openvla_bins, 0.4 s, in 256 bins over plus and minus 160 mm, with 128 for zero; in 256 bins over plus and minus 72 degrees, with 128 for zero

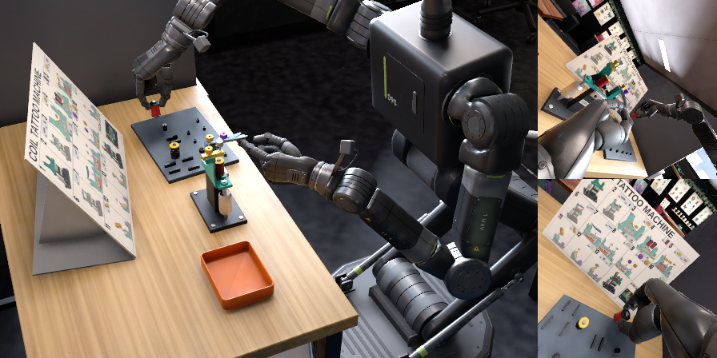R -251 -167 1532, -3 79 61, -92 21 -33, 6, tips 15 32 124, 16 62 125, 7 44 64, -10 41 57, -22 41 52. L -7 -89 1440, -42 -66 62, 90 -25 35, 0, tips 33 -78 95, 28 -110 121, 6 -40 64, -10 -38 59, -22 -38 54. Base. Camera 1798, 0 -78 -62

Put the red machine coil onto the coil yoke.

164 126 62 128 128 128 0 128 128 128 128 128 128 128 129 128 127 130 126 128 129 127 128 128 128 128 128 128 0 128 128 128 128 128 128 128 128 128 128 128 128 128 128 128 128 128 128
